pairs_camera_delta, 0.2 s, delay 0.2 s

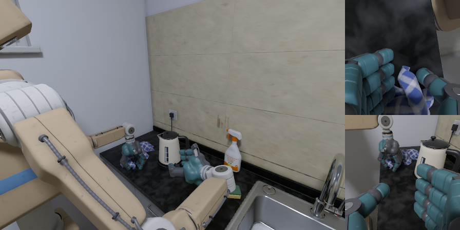R 30 233 797, -55 4 83, 81 -21 55, 50, tips 0 -39 180, 43 37 183, 14 37 183, -14 37 183, -43 37 183. L -259 335 1122, 5 93 35, -87 22 -45, 42, tips 0 41 180, 43 -27 183, 14 -27 183, -14 -27 183, -43 -27 183. Camera 1515, -3 -94 -34

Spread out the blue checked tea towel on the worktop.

R: position x=+0 y=+0 z=+0 grip=+1 thumb thumb_x=+0 thumb_y=+1 thumb_z=+0 index index_x=+0 index_y=+0 index_z=+0 middle middle_x=+0 middle_y=+0 middle_z=+0 ring ring_x=+0 ring_y=+0 ring_z=+0 little little_x=+0 little_y=+0 little_z=+0 | L: position x=+1 y=+2 z=+1 rotation rx=+0.3 ry=+0.3 rz=-0.6 grip=-7 thumb thumb_x=+0 thumb_y=+1 thumb_z=+0 index index_x=+0 index_y=+9 index_z=+0 middle middle_x=+0 middle_y=+9 middle_z=+0 ring ring_x=+0 ring_y=+9 ring_z=+0 little little_x=+0 little_y=+9 little_z=+0
